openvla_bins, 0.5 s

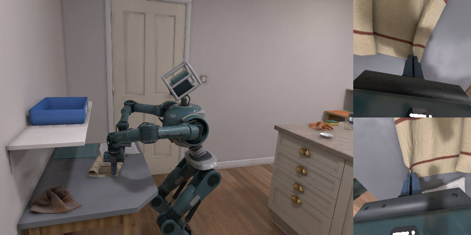R -359 255 1596, -8 97 22, -99 -4 -15, 3. L -355 313 1370, -7 97 23, 99 4 15, 2. Base. Camera 1426, 4 -97 -24

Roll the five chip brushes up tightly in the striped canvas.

105 77 114 120 116 177 0 108 85 115 120 115 178 3 128 128 128
